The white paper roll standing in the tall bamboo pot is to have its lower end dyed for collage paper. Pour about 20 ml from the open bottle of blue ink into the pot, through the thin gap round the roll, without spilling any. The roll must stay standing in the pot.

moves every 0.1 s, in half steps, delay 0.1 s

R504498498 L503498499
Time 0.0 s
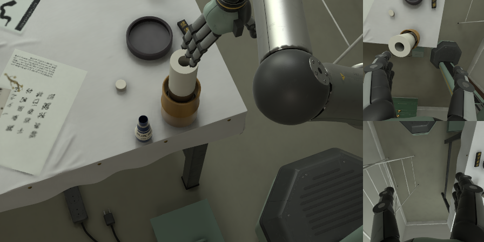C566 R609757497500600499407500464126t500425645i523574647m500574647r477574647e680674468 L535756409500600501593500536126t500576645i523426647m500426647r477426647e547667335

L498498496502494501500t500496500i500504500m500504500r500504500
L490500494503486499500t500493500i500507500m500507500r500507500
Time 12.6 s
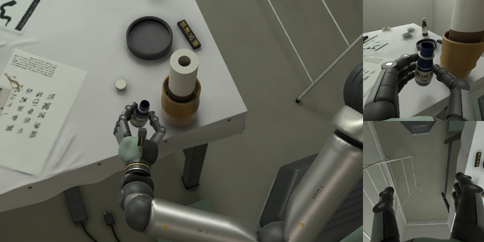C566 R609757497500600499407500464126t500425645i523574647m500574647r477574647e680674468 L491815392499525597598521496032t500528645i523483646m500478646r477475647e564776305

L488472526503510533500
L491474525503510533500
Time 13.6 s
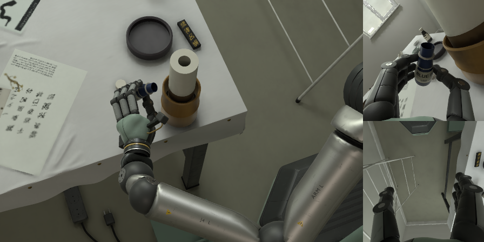C566 R610757497500600499407500464126t500425645i523574647m500574647r477574647e680674468 L490806402496518598567574489032t500528645i523483646m500478646r477475647e564776305

L511492502504500519500
L508492503502500515500
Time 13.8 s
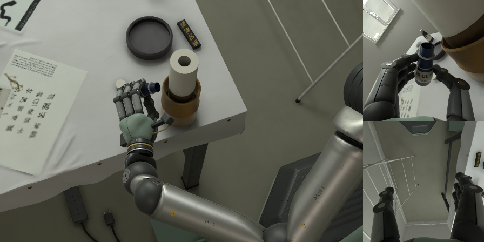C566 R610757497500600499407500464126t500425645i523574647m500574647r477574647e680674468 L491806402494516599560579491032t500528645i523483646m500478646r477475647e566777305

L508494503501500513500
L506496502502500508500
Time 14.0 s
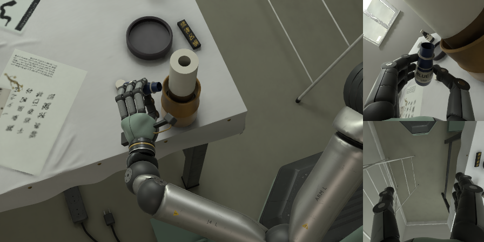C566 R609757497500600499407500464126t500425645i523574647m500574647r477574647e680674468 L491805403494515599556583491032t500528645i523483646m500478646r477475647e567777304

hold
hold
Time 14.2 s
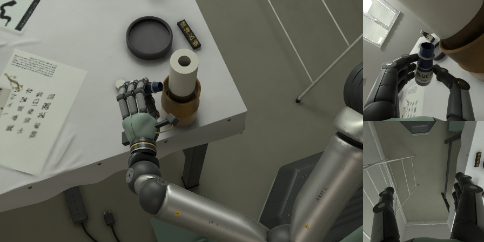C566 R609757497500600499407500464126t500425645i523574647m500574647r477574647e680674468 L492805403493514599554584492032t500528645i523483646m500478646r477475647e568778304

L506498499501498503500
L510498499500498507500
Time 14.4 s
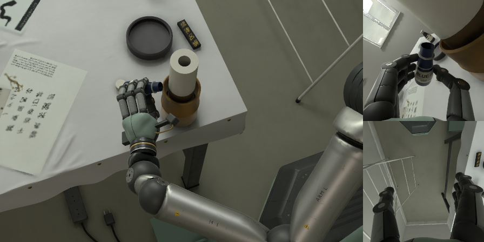C566 R609757497500600499407500464126t500425645i523574647m500574647r477574647e680674468 L492805403493514599554584492032t500528645i523483646m500478646r477475647e568778304

L513498499500496512500
L515498498500496512500e516500489
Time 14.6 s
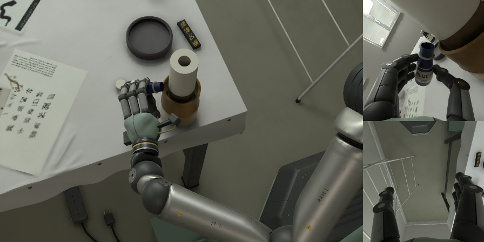C566 R609757497500600499407500464126t500425645i523574647m500574647r477574647e680674468 L492805403492514599551586492032t500528645i523483646m500478646r477475647e569778304

L513496499501498513500e510494488
L507496500503500514500e504492490
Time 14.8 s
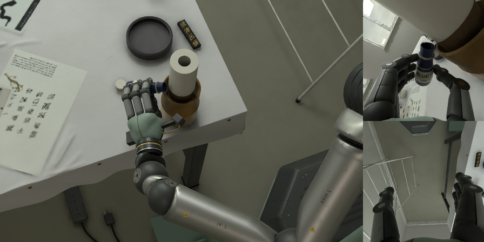C566 R610757497500600499407500464126t500425645i523574647m500574647r477574647e680674468 L494805403490514599547588493032t500528645i523483646m500478646r477475647e572779303

L506494502503500514500
L504494500501500513500
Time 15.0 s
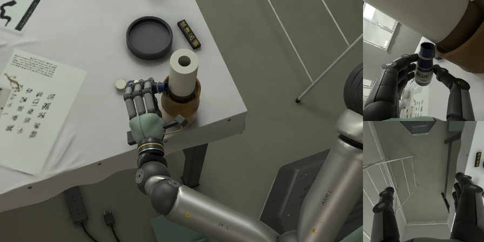C566 R610757497500600499407500464126t500425645i523574647m500574647r477574647e680674468 L494805403489512599542590494032t500528645i523483646m500478646r477475647e572778301

L504494498501500513500
L504494498503500511500e498492496
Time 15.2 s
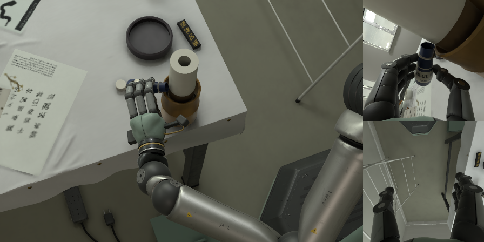C566 R609757497500600499407500464126t500425645i523574647m500574647r477574647e680674468 L494805403488511599538592494032t500528645i523483646m500478646r477475647e573778301

L503496499502500508500
L502496501501500506500
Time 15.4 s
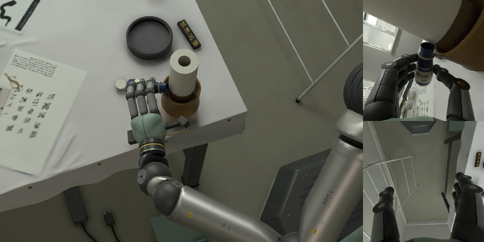C566 R610757497500600499407500464126t500425645i523574647m500574647r477574647e680674468 L494804403488510599534594495032t500528645i523483646m500478646r477475647e573777300

hold
hold
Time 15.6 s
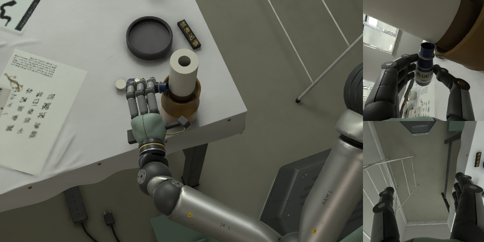C566 R609757497500600499407500464126t500425645i523574647m500574647r477574647e680674468 L494804403488509599533594495032t500528645i523483646m500478646r477475647e573777300

hold
hold
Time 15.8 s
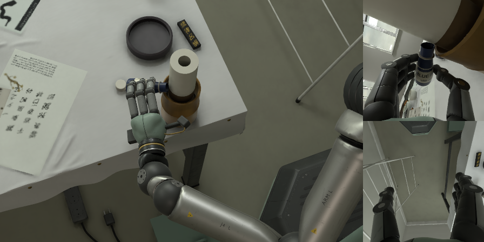C566 R609757497500600499407500464126t500425645i523574647m500574647r477574647e680674468 L494804403488509599533594495032t500528645i523483646m500478646r477475647e573777300

hold
hold
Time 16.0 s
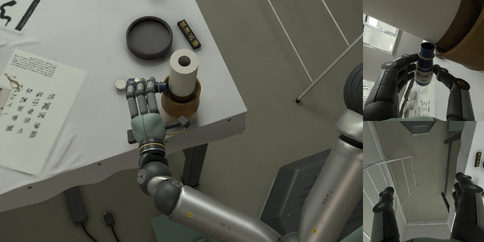C566 R609757497500600499407500464126t500425645i523574647m500574647r477574647e680674468 L494804403488509599533594495032t500528645i523483646m500478646r477475647e573777300

hold
L502500501500500504500
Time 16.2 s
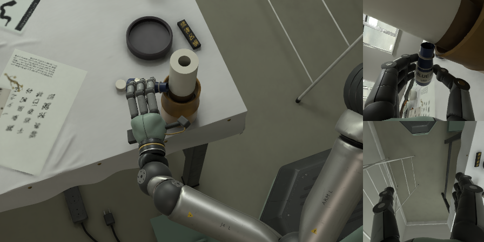C566 R609757497500600499407500464126t500425645i523574647m500574647r477574647e680674468 L494804403488509599533594495032t500528645i523483646m500478646r477475647e573777300

L501500503500500507500e492492497
L501498503502500508500e492488495
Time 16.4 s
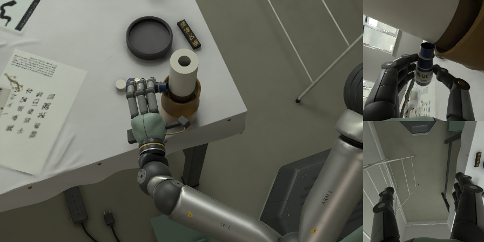C566 R609757497500600499407500464126t500425645i523574647m500574647r477574647e680674468 L494805404488509599531595495032t500528645i523483646m500478646r477475647e573777300

L503496499502500508500
hold
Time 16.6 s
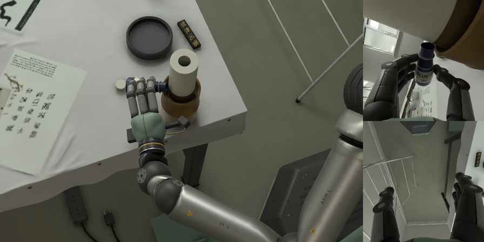C566 R609757497500600499407500464126t500425645i523574647m500574647r477574647e680674468 L494805404488508599528596496032t500528645i523483646m500478646r477475647e572775300

hold
hold
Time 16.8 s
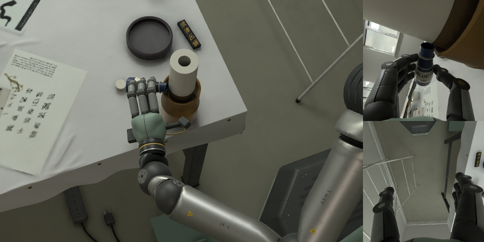C566 R609757497500600499407500464126t500425645i523574647m500574647r477574647e680674468 L494805404487508599527596496032t500528645i523483646m500478646r477475647e572775300

hold
hold
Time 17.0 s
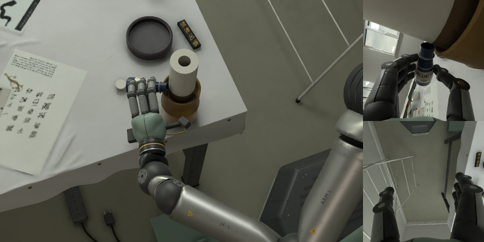C566 R609757497500600499407500464126t500425645i523574647m500574647r477574647e680674468 L494805404487508599527596496032t500528645i523483646m500478646r477475647e572775300

hold
hold
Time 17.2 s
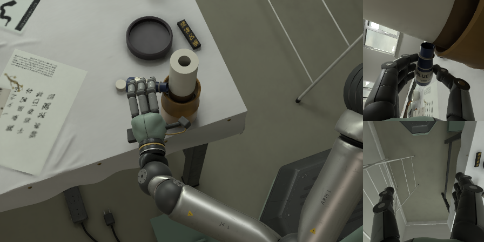C566 R609757497500600499407500464126t500425645i523574647m500574647r477574647e680674468 L494805404487508599527596496032t500528645i523483646m500478646r477475647e572775300

hold
hold
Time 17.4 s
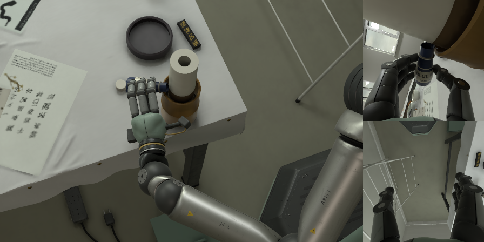C566 R609757497500600499407500464126t500425645i523574647m500574647r477574647e680674468 L494805404487508599527596496032t500528645i523483646m500478646r477475647e572775300

hold
hold
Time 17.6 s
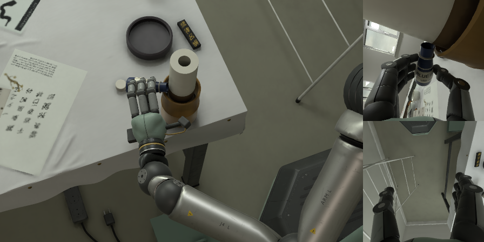C566 R609757497500600499407500464126t500425645i523574647m500574647r477574647e680674468 L494805404487508599527596496032t500528645i523483646m500478646r477475647e572775300

hold
hold
